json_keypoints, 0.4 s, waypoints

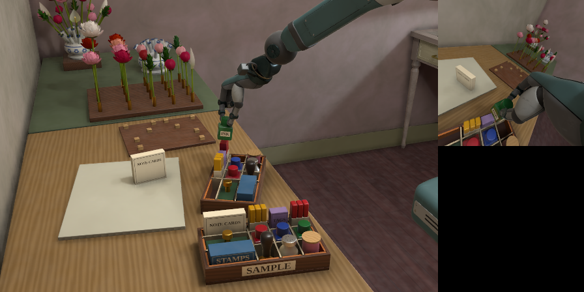R 551 456 167, -10 29 -95, 95 32 0, 10, tips 15 29 125, 16 64 126, 7 45 63. Base. Camera -547 720 637, 88 -19 -44, -23 -97 -2
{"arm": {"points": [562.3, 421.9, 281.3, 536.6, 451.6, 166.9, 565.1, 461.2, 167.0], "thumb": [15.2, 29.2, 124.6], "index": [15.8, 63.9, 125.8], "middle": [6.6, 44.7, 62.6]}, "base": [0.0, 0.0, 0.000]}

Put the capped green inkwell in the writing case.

{"arm": {"points": [575.9, 373.3, 240.0, 556.4, 411.4, 127.4, 575.9, 415.5, 127.2], "thumb": [16.2, 40.8, 121.6], "index": [17.2, 52.7, 122.8], "middle": [6.6, 44.8, 62.5]}}
